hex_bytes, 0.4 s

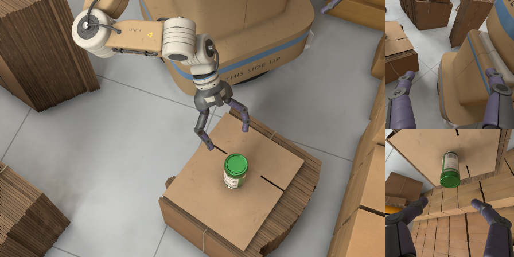R 56 1165 508, 30 78 -54, 88 -1 48, 79, tips 0 -48 145, 0 48 146. L 295 1089 903, -83 55 -7, -29 -32 90, 126, tips 0 75 146, 0 -74 147. Camera 1619, -2 91 41, 100 2 0

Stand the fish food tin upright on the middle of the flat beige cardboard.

7F57FD7DB8008008005FB800800800800800800800800800800800800000800800800800800800
